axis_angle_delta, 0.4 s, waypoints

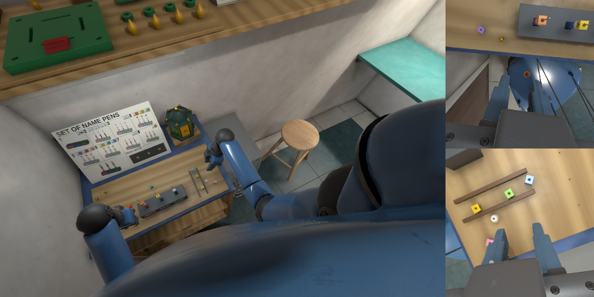R 480 -98 95, 4 35 -94, 99 -12 0, 35. L 312 250 199, 11 0 -99, 0 -100 0, 28. Base. Camera 92 -24 927, 47 -18 -87, -35 -94 0

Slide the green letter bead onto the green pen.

right position: -0.3 6.9 -3.6; rotation: 0.28 0.00 0.96 18.9; gripper: 2.9
left position: 0.0 0.0 0.0
base: 0.0 0.0 0.0
